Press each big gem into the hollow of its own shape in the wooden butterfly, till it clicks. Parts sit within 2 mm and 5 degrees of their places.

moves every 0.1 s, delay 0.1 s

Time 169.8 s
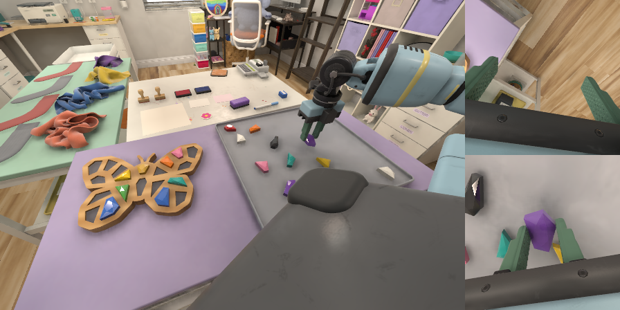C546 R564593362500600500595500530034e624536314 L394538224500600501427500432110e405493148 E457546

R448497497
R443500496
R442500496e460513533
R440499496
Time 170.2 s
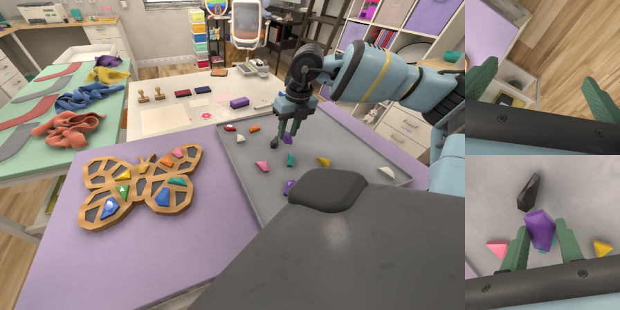C546 R543591361500600500595500530034e612542327 L394538224499600501427500432110e405493148 E457546

R440499497
R441500496501499500500
R441500496
R441500496
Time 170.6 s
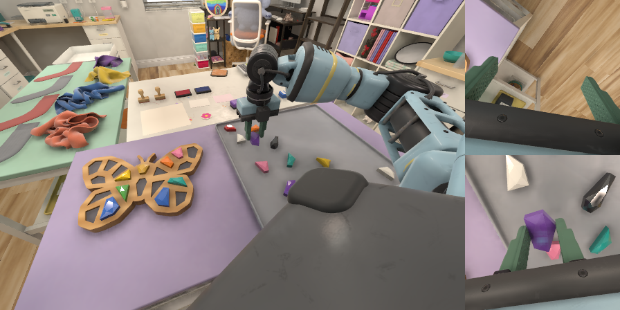C546 R516591359501600500595499530034e590547340 L394538224499600501427500432110e405493148 E457546

R441500496e446503512
R441500496e444500508
R441501496e444500504
R447505496
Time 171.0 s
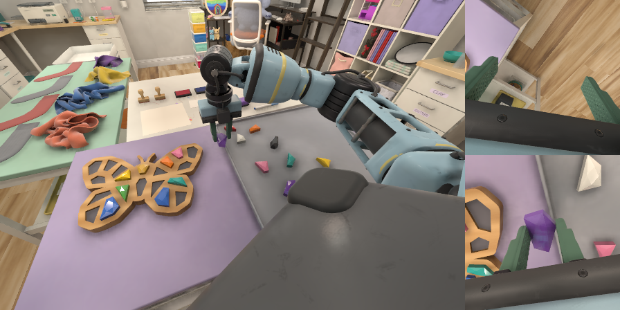C546 R490591357501600500595499531034e565549346 L394538224499600501427500432110e405493148 E457546

R454507497
R468509498
R481510499
R492510500
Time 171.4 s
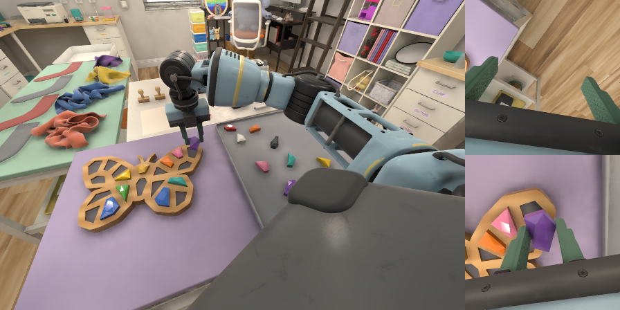C546 R470594355501600500595499531034e546550345 L394538224500600501427500432110e405493148 E457546

R497507500
R500503500
hold
hold
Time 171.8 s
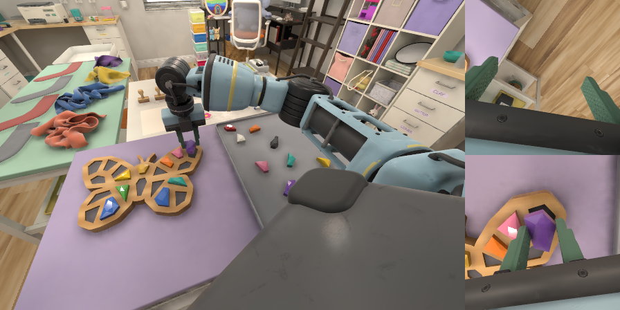C546 R468597355500600501595500531034e544551344 L394538224500600501427500432110e405493148 E457546

hold
hold
R501500501
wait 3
R500506500499500500500
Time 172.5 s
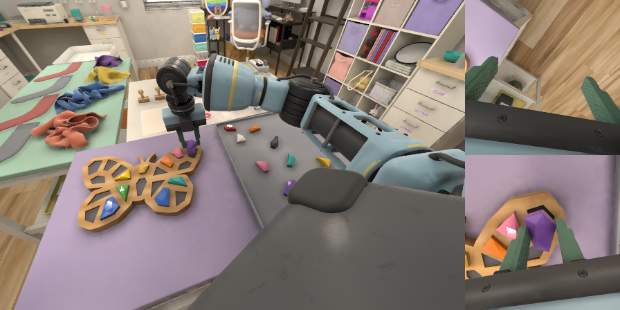C546 R468597356500600501595500531034e544551344 L394538224500600501427500432110e405493148 E457546

R501511500499500501500
R500511499
R499507499
R500504499
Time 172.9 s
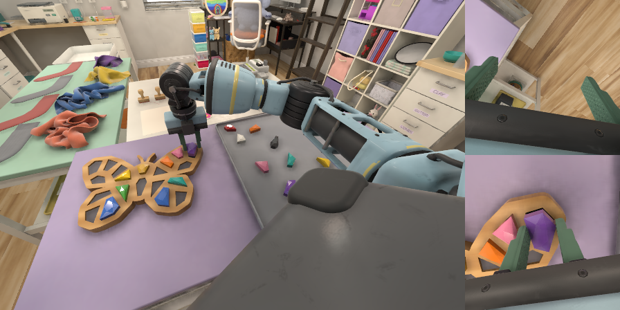C546 R469600356499600500595501531034e545553344 L394538224500600501427500432110e405493148 E457546

R502502499
R502501501
R501501503
R500502503
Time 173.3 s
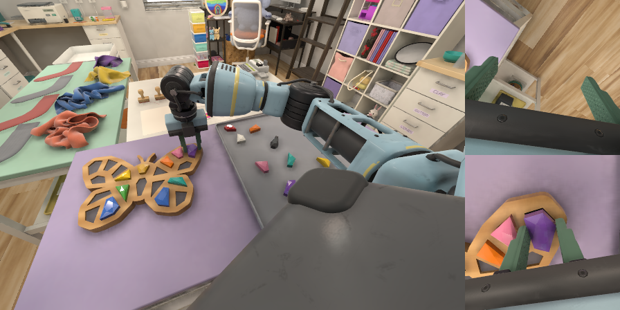C546 R469601355499600500595501531034e545553344 L394538224500600501427500432110e405493148 E457546

R498502502
R498503500
R499503499
R500505499
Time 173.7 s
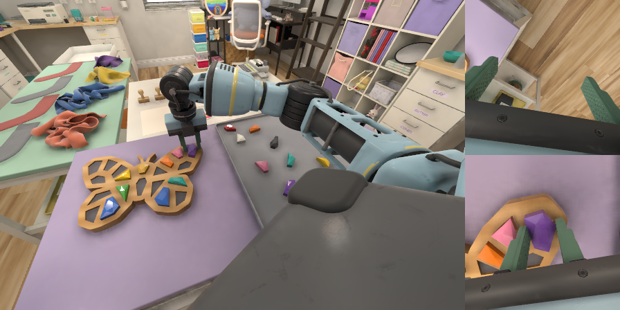C546 R468601356500600500595501530034e544553344 L394538224500600501427500432110e405493148 E457546

R501506500
R501507500
R501509500
R500511500
